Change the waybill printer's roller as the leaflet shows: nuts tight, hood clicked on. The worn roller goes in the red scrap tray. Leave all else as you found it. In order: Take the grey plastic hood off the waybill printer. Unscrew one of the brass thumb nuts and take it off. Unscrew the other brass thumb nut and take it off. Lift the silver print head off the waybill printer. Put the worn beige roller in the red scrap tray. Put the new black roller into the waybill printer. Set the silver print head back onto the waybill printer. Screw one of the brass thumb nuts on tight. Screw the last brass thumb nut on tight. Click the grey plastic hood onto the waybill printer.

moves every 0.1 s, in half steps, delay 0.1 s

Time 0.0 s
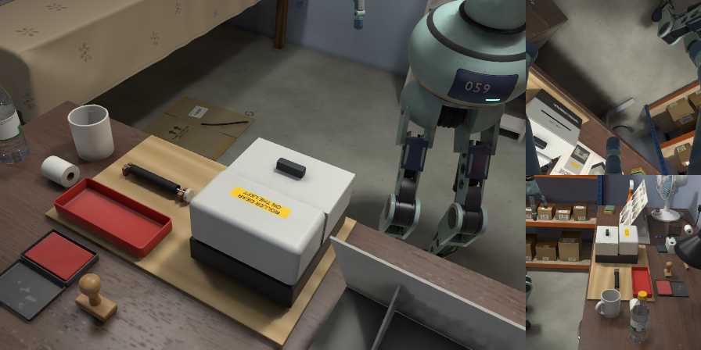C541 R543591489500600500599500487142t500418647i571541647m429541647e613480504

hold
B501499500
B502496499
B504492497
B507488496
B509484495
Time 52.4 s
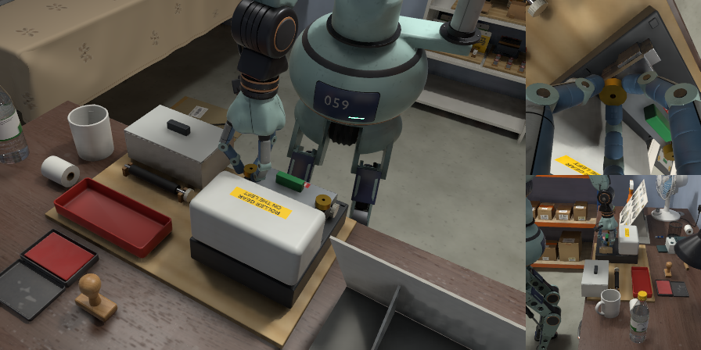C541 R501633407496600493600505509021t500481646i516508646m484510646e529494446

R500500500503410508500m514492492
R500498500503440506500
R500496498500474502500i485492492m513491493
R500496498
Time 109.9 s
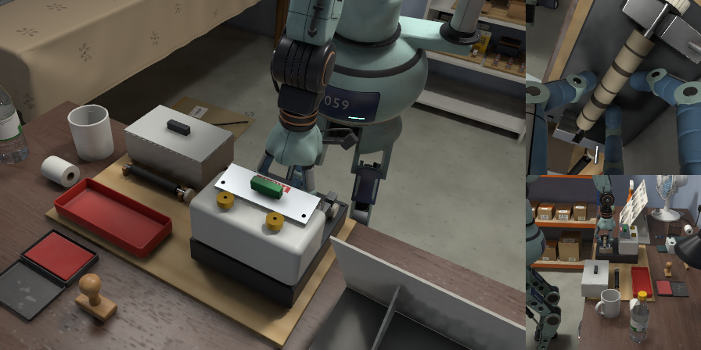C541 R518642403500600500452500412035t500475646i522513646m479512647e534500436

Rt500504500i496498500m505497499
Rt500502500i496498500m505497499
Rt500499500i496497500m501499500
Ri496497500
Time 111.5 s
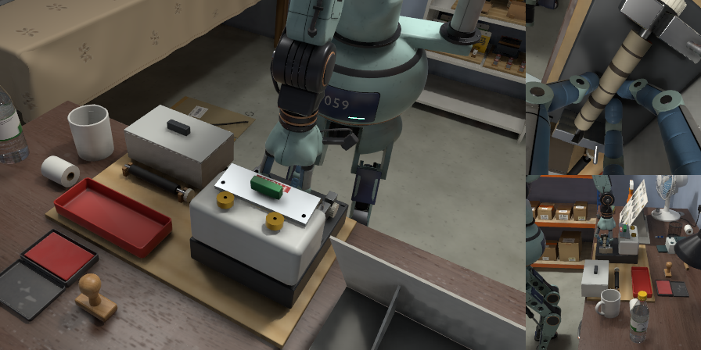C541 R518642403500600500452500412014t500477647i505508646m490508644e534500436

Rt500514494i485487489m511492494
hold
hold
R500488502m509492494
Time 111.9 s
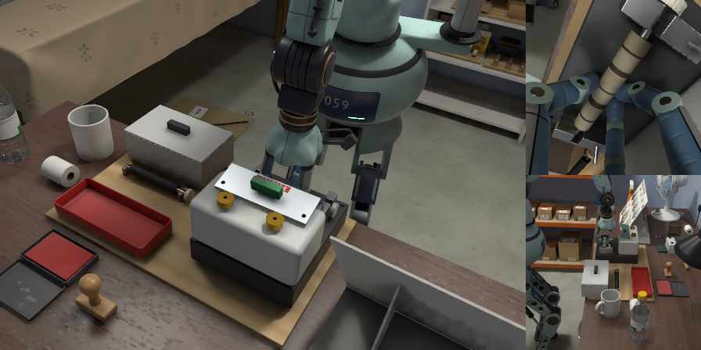C541 R518642403500600500452500412013t500477646i504508646m492507644e534500436

R500474502
R502466502
R502462502
R498448500
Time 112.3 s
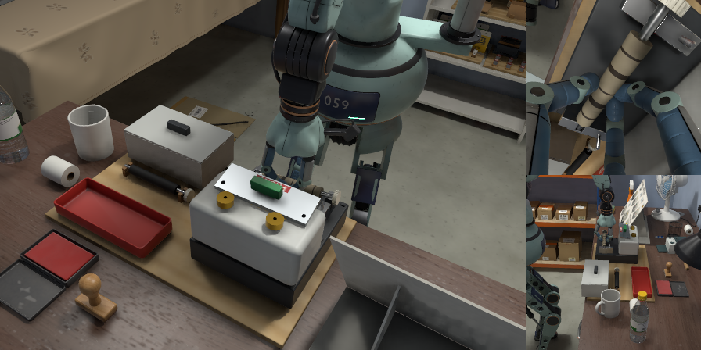C541 R519637403500600500452500412012t500477646i504507646m492507644e535497439

R491434505
R464446520
R434464536
R414484544
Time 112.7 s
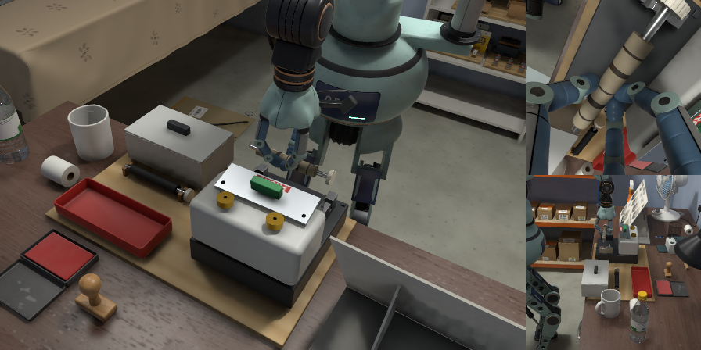C541 R513625406500600500452500412012t500477646i503507646m491507644e537490447

R409496547
R407500549
R407500551
R409500551
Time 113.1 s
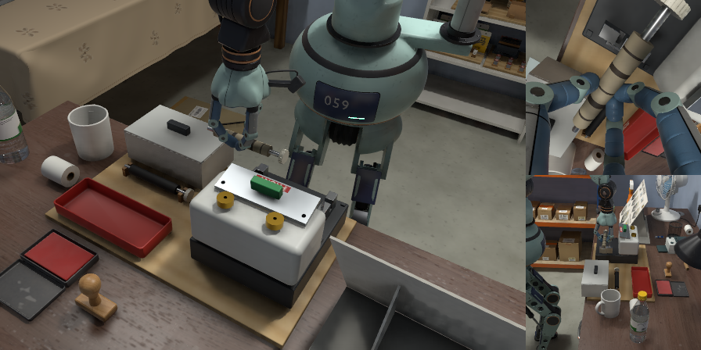C541 R494624416501600500452500412012t500477646i503507646m491507644e529490453

R407502547
R403508535
R403514517
R408522488
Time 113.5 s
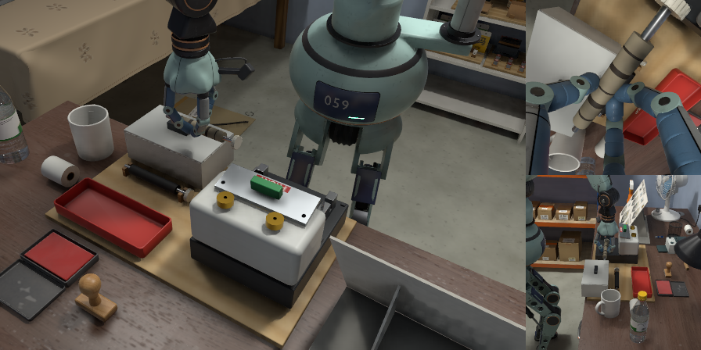C541 R470625425501600500452500412012t500477646i503507646m491507644e515495455

R415530461
R425536442
R432538433
R435540429
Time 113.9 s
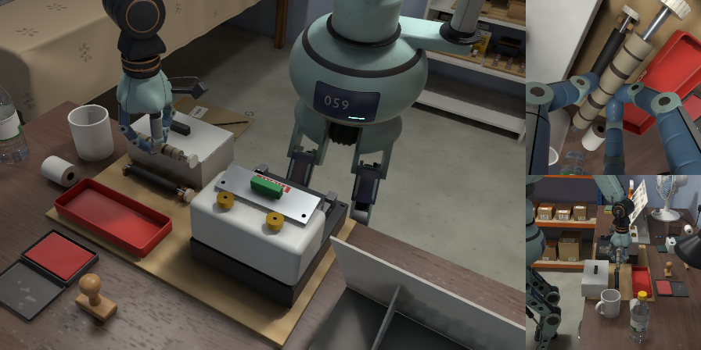C541 R455632416501600501452501412012t500477646i503507646m491507644e506505451

R435540427
R438538431
R445534438i488487490m510494494
R458526452
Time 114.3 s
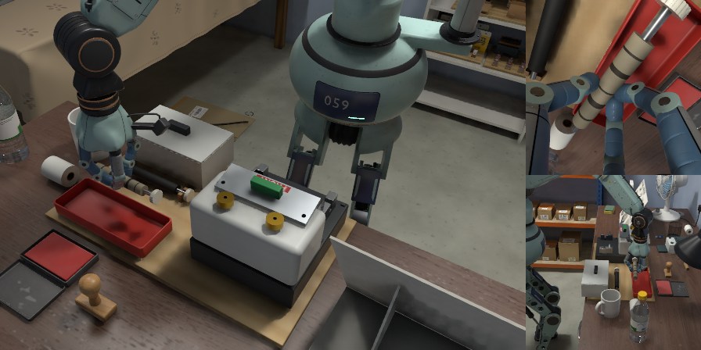C541 R441640401501600501452501412012t500477646i503507646m491507644e497522443

R474516467
R490506483
R497502494
R500500498
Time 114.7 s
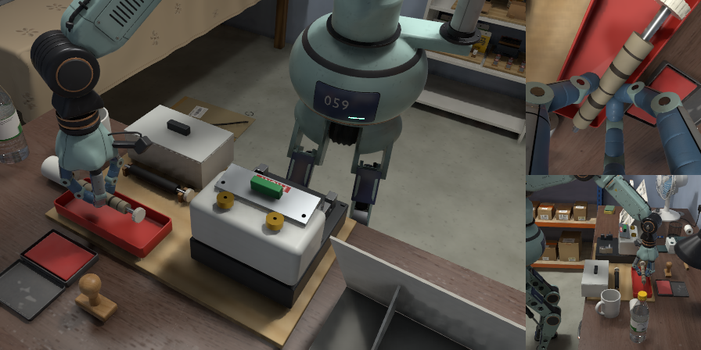C541 R436643396500600501452501412012t500477646i504507646m491507644e494533440

hold
R502502500
R505514506498502500500
R505528509
R505538509
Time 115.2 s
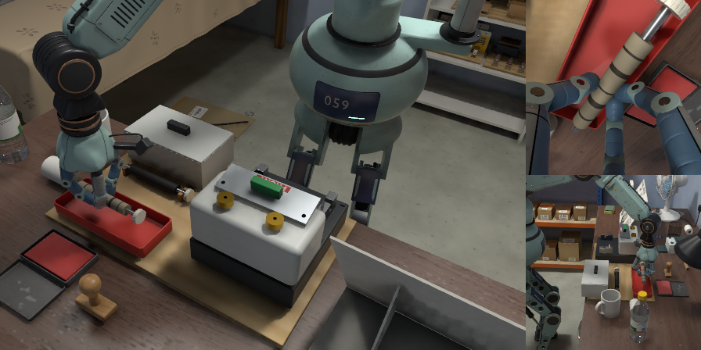C541 R437644396500600500452500412012t500477646i504507646m491507644e494533440

R505540506
R502538500
R500532500
R500518500
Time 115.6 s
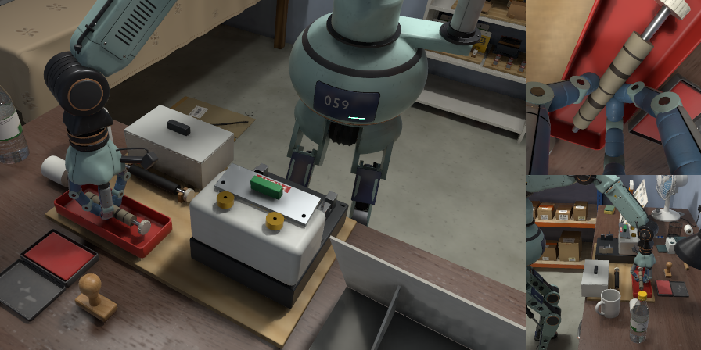C541 R437653397500600499451500413012t500477646i504507646m491507644e492537439

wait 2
R500502500
Rt500511496i490491493m507495496
Rt500504499i497496498m503498499
Rt500499500i501500500m499501500
Rt500497500i503501500m497502500
R500502500t500495500i504502500m496502500
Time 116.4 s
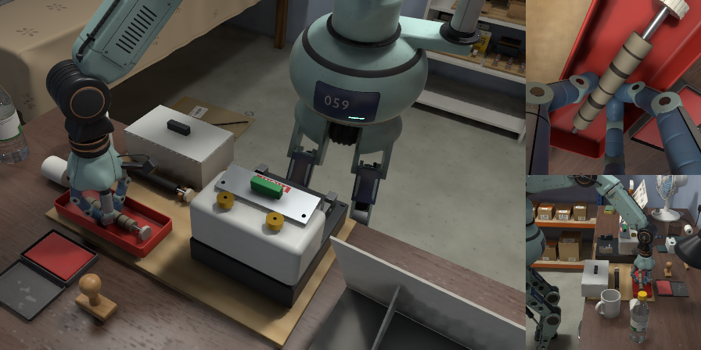C541 R437655397500600499451499413014t500475647i504508646m491507644e492539439

Rt500489500i521509500m487506502
Rt500492500i523508500m487506502
Rt500498500i516505500
Rt500501500i506501500m495502501
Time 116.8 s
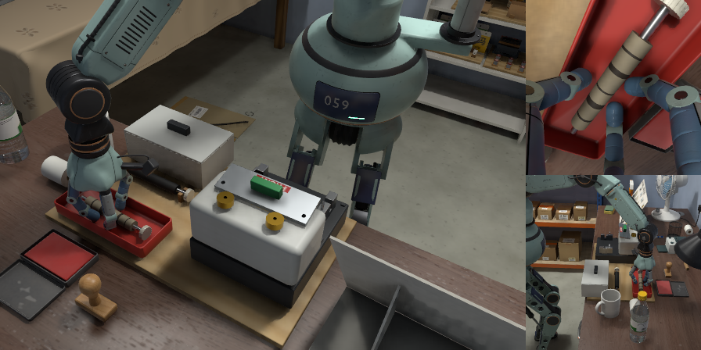C541 R437655397500600499451500413041t500467647i523515646m479513646e492539439

Rt500504500m497501501
Rt500505498i493496498m505496498
Rt500511496i486491495m513492495
Rt500500501i501500501m498501501
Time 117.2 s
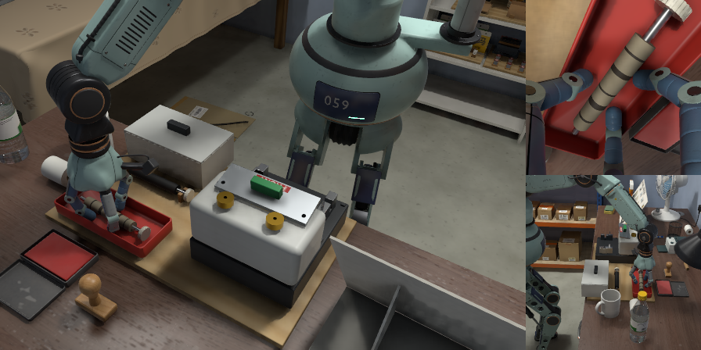C541 R437655397500600499451500413037t500472646i522513645m478512645e492539439

R500498500t500497502
Rt500495502i509505503
Ri504502501
R500498500
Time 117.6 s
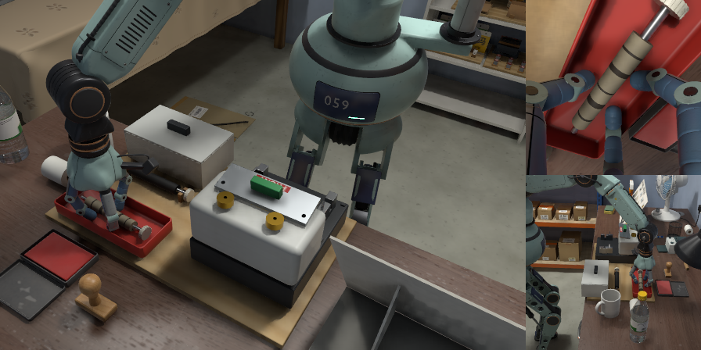C541 R437655397500600499451499413042t500471647i525514647m476514647e492539439

R500486500
R500474502502500500500t500501500
R502456504504500500500
R507444511509500495500
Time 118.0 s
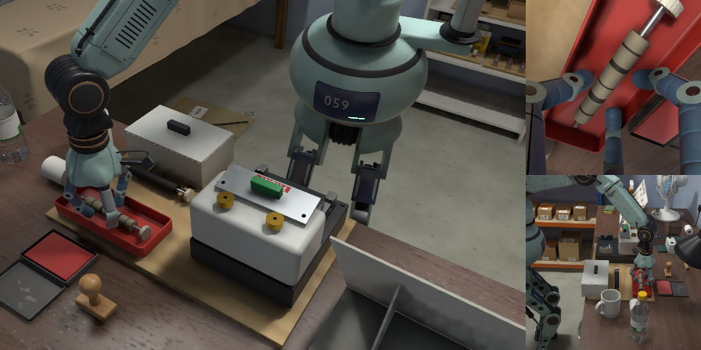C541 R437651397500600500451500413042t500471647i525515647m475514647e493535439

R522448530523500487500
R534458548536500480500
R536472554540500477500
R532480549536500480500
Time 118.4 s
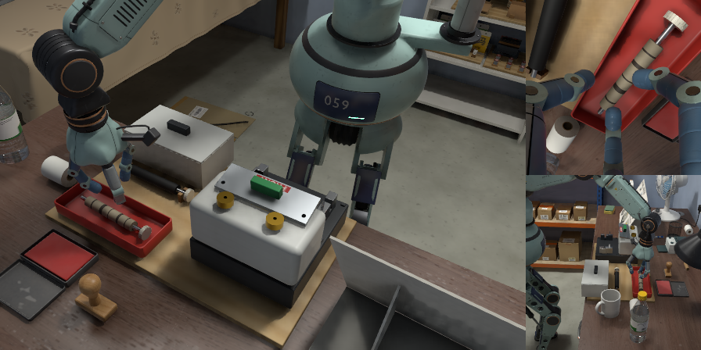C541 R442641404508599515452517414042t500471647i525514647m475515647e494532439

R524488535526500485500
R515492522517500490500
R507496511509500495500
hold
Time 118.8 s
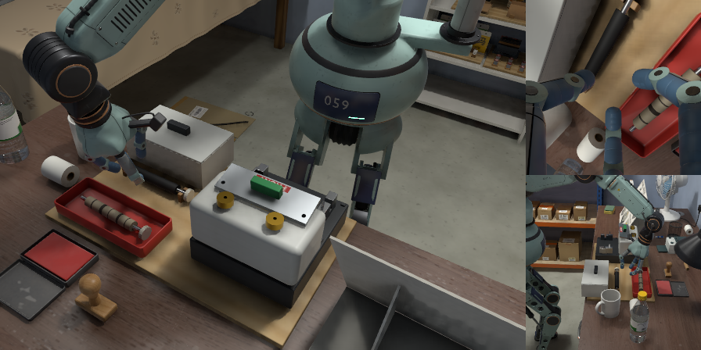C541 R447637413519592534455539420042t500471647i525514647m475515647e494536438

hold
hold
R503510506
R506524513
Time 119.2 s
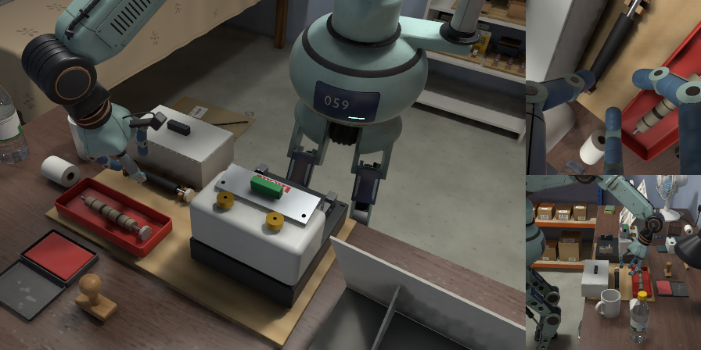C541 R448638413519592535456540420042t500471647i525514647m475515647e494536438

R510536519
R513546525
R513542523
R510536517
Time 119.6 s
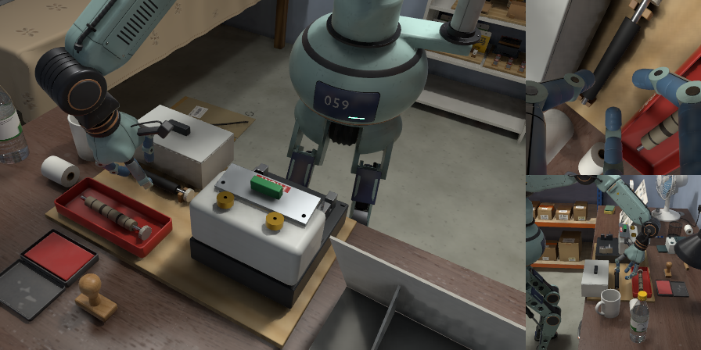C541 R450645417519592535456540420042t500471647i525514647m475515647e493537438

R508532513
R508530513
R505526511
R505522507
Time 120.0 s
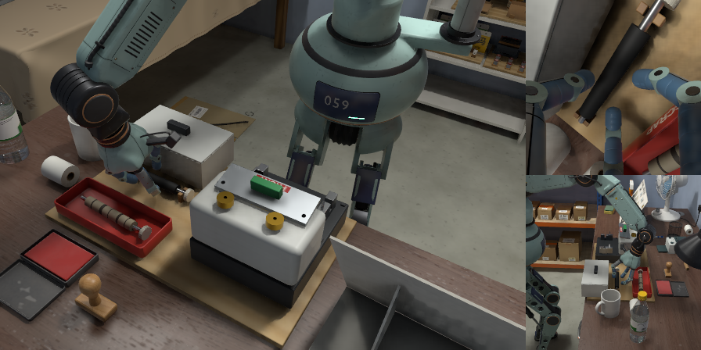C541 R452653420519592535456540420042t500471647i525514647m475515647e492539438

R502514504
hold
hold
Rt500505500i495498500m505498500
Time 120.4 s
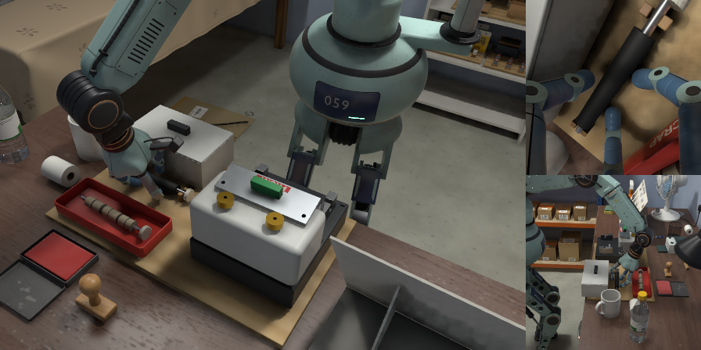C541 R452655421519592535456540420042t500471647i525514647m475514647e492540438

hold
Rt500505500m505498500
Rt500505500i495498500m505498500
Rt500501500i496498500m505498500
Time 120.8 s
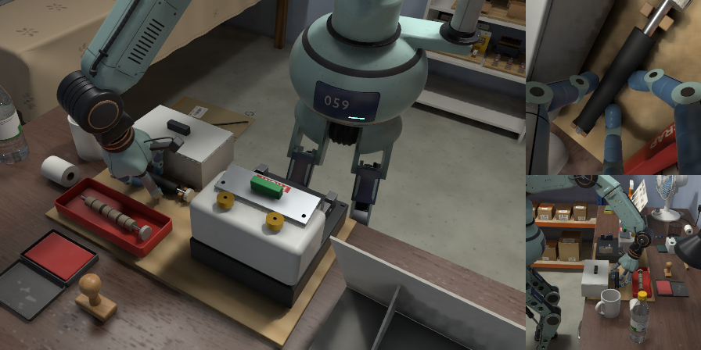C541 R452655421519592535456540420033t500476647i521512647m479512647e492540438

Ri496498500m505497500
Ri495497500m505497500
Rm505497500
R500500500i495497500m501500500
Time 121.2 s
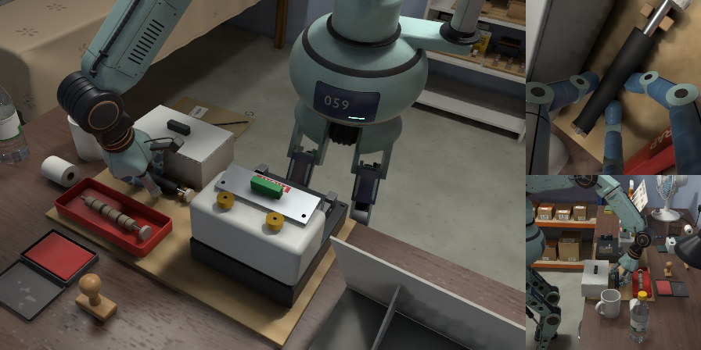C541 R452655421519592535456540420026t500476647i517510647m483509647e492540438

Ri494497499m500500499
Ri494497499
Ri494496499
Ri494496499
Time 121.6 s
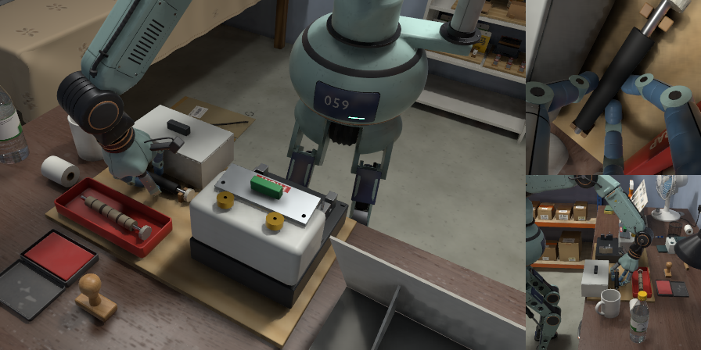C541 R452655421519592535456540420024t500475647i514509648m484509647e492540438

Ri494496499
Ri493495498
Ri492495498
Ri492495498
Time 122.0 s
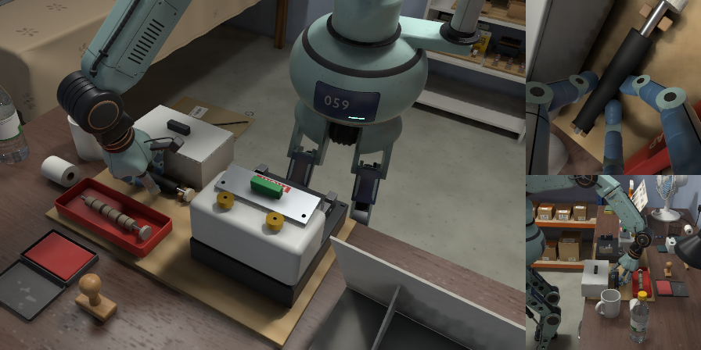C541 R452655421519592535456540420022t500475647i512507649m484509646e492540438

Ri492495498
Rt500507497i490494494m505497497
Rt500512495i485490489m511493494
Rt500516494i480487486m516491492
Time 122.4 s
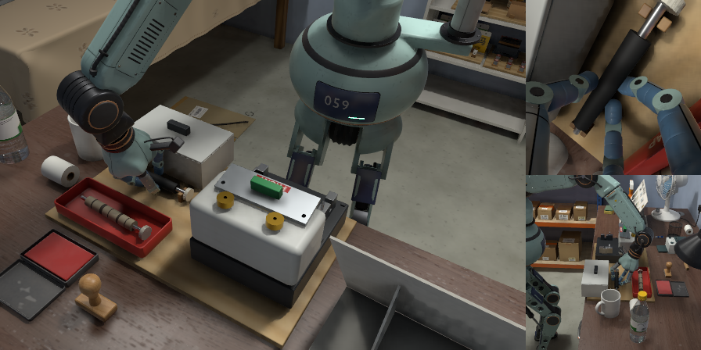C541 R452655421519592535456540420019t500476647i509507648m486508645e492540438

Rt500515494i485487489m512492494
Rt500515494i490488492m507493496
Ri490487492m506493496
hold
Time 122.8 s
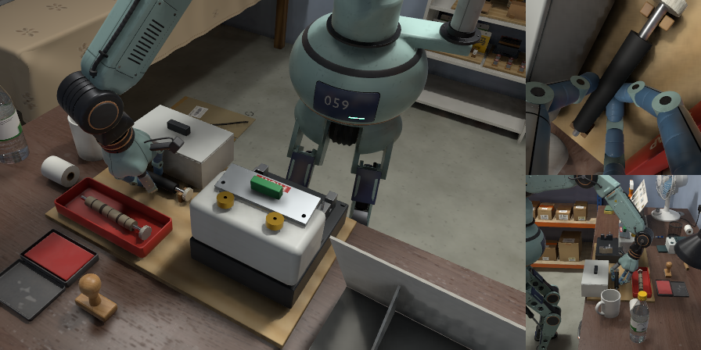C541 R452655421519592535456540420012t500476647i504507646m491507643e492540438

hold
R500488500i491486492m506492496
R500474500
R500460500
R502446500502500498500i492485492m505492495
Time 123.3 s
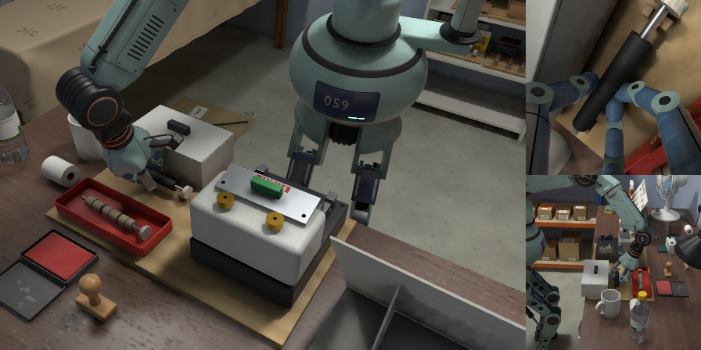C541 R452651421519592535456540420012t500476647i504507646m491506644e493536439

R502426500
R506410499500498500500
R525412493496498502500t500516493i493485493m505492497
R549422486492498503500
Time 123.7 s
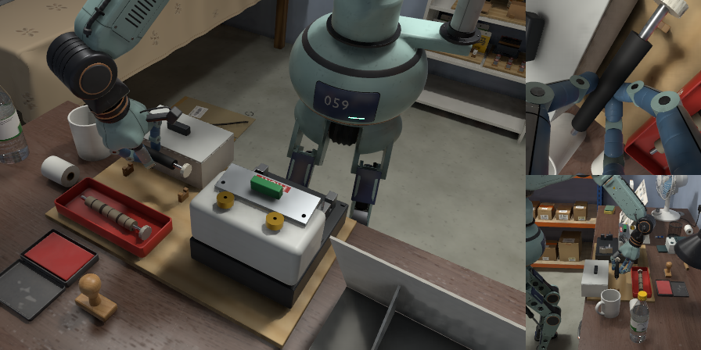C541 R453637421519592535456540420012t500476647i504506646m491506643e496527441

R574450479488498503500
R590478474487498506500i494485493m504492496
R597492471485498508500
R599496472485500508500
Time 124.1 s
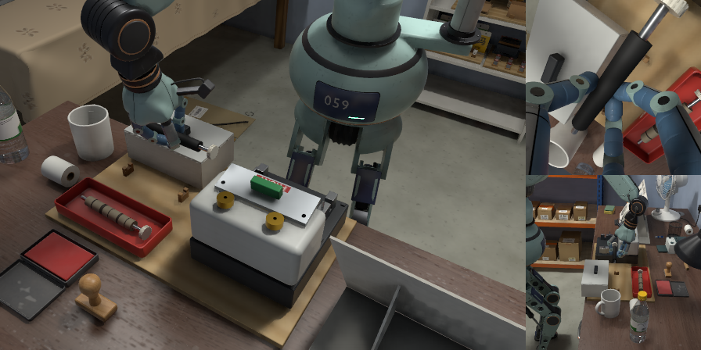C541 R467626417515595528456532416012t500476647i504506646m491506644e508510443

R601498472485500506500i495485493
R601498472483498506500
R598498473483498508500
R599498472485498508500
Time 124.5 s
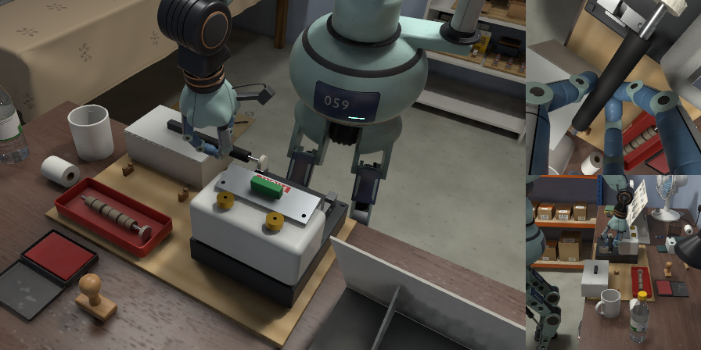C541 R489626410509598516456518412012t500475647i504505646m491505644e521499444

R599500472485498506500t500517492m503492497
R598502473485498506500
R582514476487498506500
R558528483490498503500
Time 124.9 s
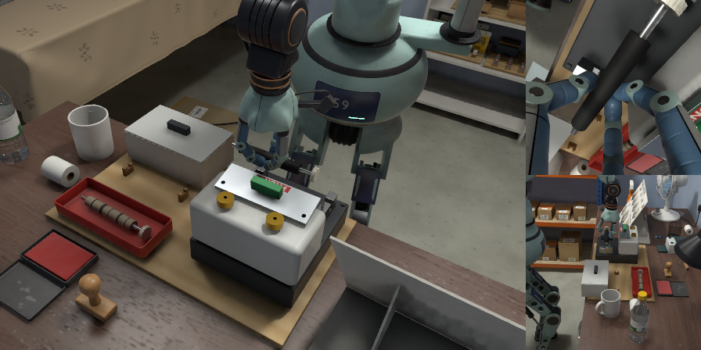C541 R510626404502600505456505410012t500475647i504505646m491505644e534493445

R531534490494500501500
R510532497t500518492i496486494m502492497
R500520502
hold
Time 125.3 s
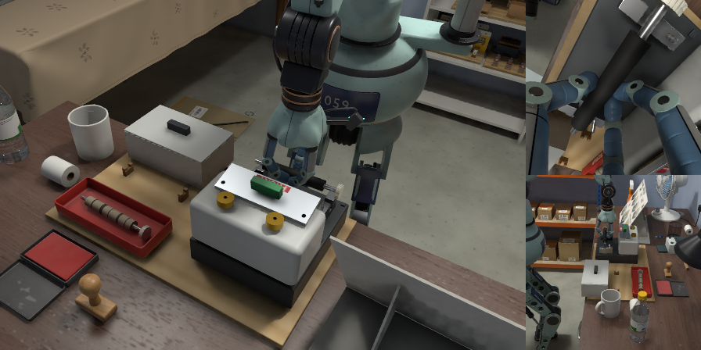C541 R519633402500600500457500410012t500475647i504505646m491505644e536495441

hold
hold
R498508500500502500500
R496516500
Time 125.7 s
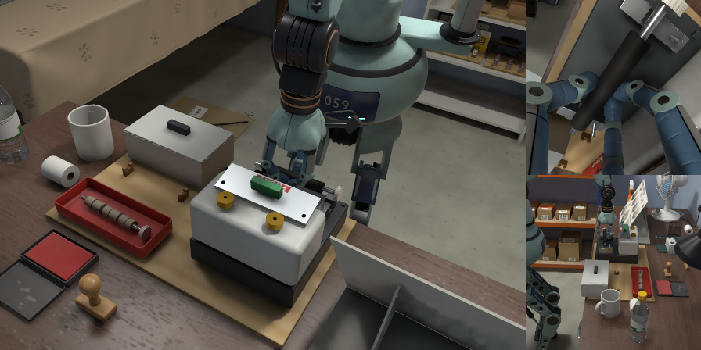C541 R518634402500600500457500410012t500475647i504505646m491505644e536495441

R496518500500502500500
R498516500
R500516500
R500516500
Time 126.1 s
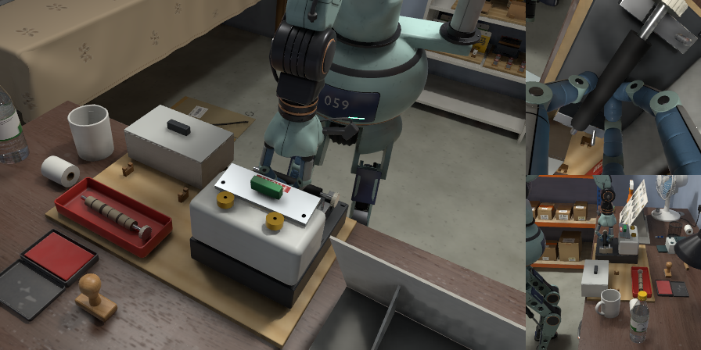C541 R518637402500600500455500410012t500475647i504505646m491505644e535498439

R500516500
R500516500
R500516500
R500514500
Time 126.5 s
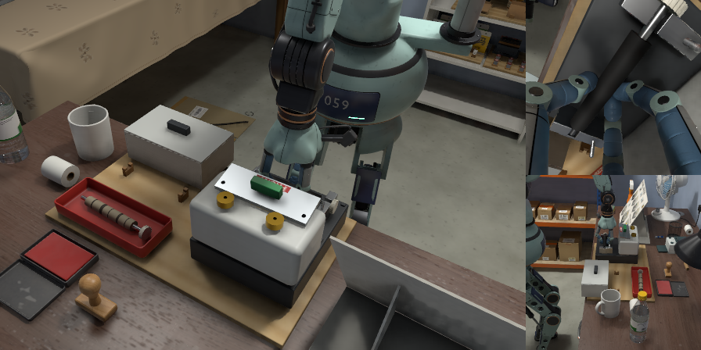C541 R518641402500600500455500411012t500475647i504505646m490505644e534500437

hold
R500502500
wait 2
Rt500509497i497495498m501496499
Rt500501500i499500500m501500500
Rt500498500i502501500m498501500
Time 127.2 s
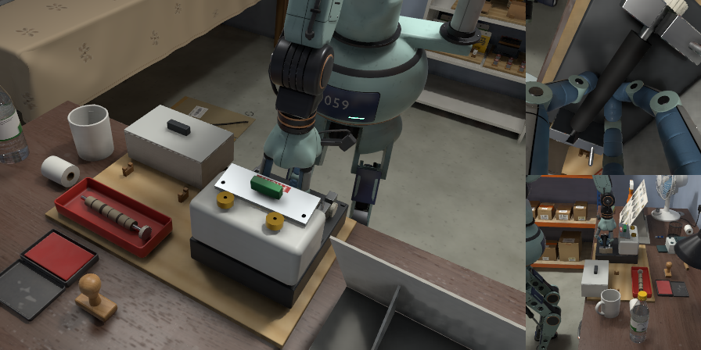C541 R518643402500600500455500410013t500475647i504506646m490505644e533501436

Rt500496500i504501500m496502500
Rt500490499i516507500m487506501
Rt500490499i525511499m484508502
Rt500496499i519508500m488507502
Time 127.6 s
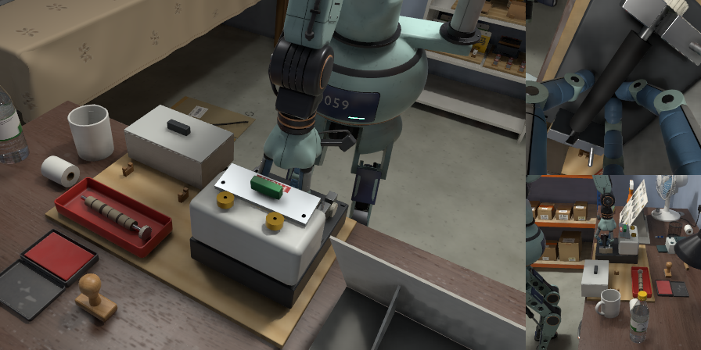C541 R518643402500600500455500410023t500469647i509508646m486508644e533501435

Rt500504500i509504501
Rt500506500m498502501
R500498500
hold
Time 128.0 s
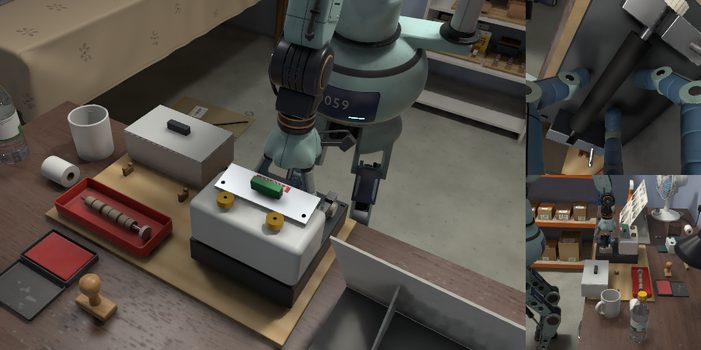C541 R518643402500600500455500410045t500468646i527516647m474514646e533501435

R500498500
R500490500
R500474500
R500450500
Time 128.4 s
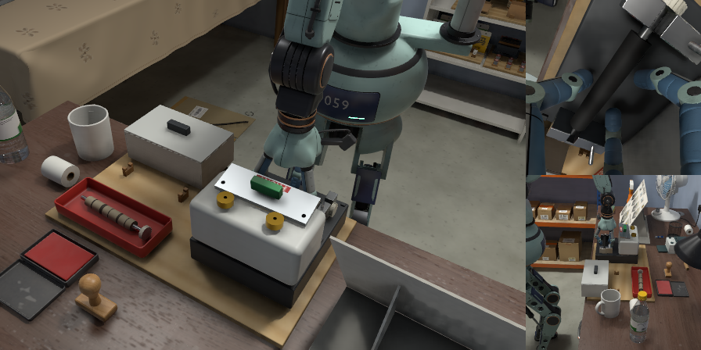C541 R518642402500600500455500410045t500470646i526516647m474515646e533501436

R500424500
R500406500
R500398500
R497398494502488500500
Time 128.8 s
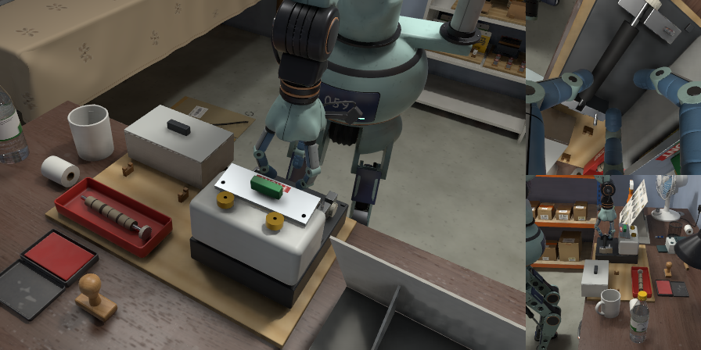C541 R518627402500600500455500410045t500470646i526516647m474515646e538491446

R490412483504468498500
R480438468507440495500
R473470455509412493500
R468492445507396491500
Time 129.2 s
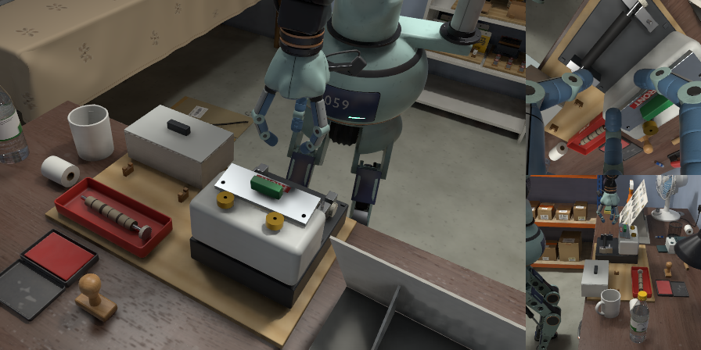C541 R515607397502600503487503401044t500470646i526516647m474515646e540486452

R467498443507394487500
R468500447505396487500
R470500449502400486500
R475500457502414486500
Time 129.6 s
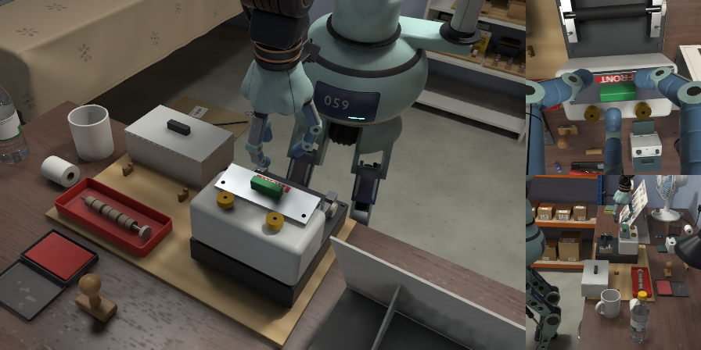C541 R508606386506599511562505422044t500470646i526516647m474515646e534495442

R482500470501440490500
R488500483499462494500
hold
R500500500500498500500
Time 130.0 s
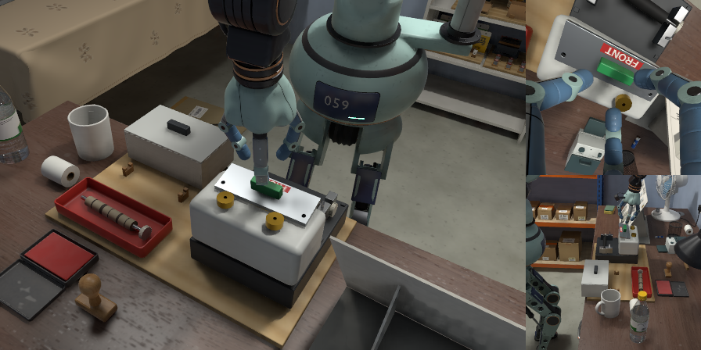C541 R505606380508599515587500451044t500470646i526516647m474515646e532499438

hold
hold
R500512500502498500500
R500522502
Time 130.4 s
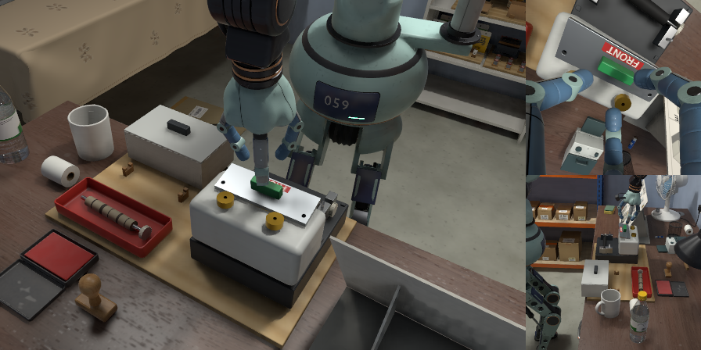C541 R505606380508599515588500452044t500470646i526516647m474515646e532500438

R502530502502498500500
R502532504502498500500
R503532506
R503530506
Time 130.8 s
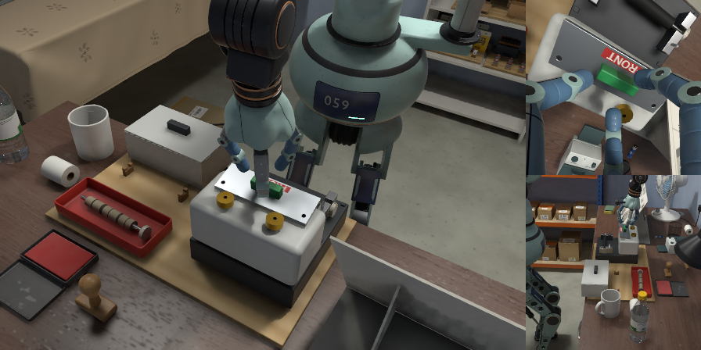C541 R505613381508598517589500454044t500470646i526516647m474515646e531502435

R502526504
R502522504
R502514502
hold
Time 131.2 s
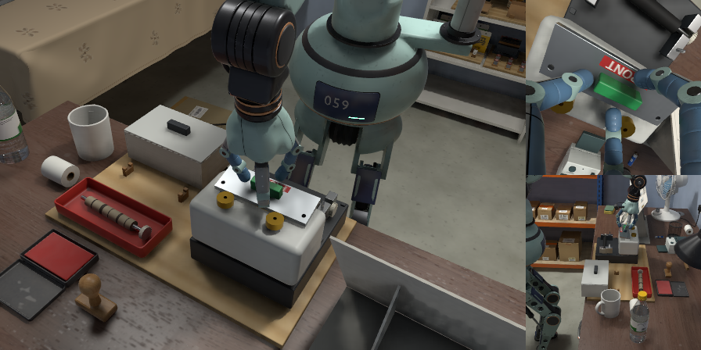C541 R506619382508598517589500454044t500470646i526516647m474515646e530504434

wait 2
Rt500504500i495497500m504498500
hold
Rt500504500i495497499m504498500
Rt500504500i495497499m504498500
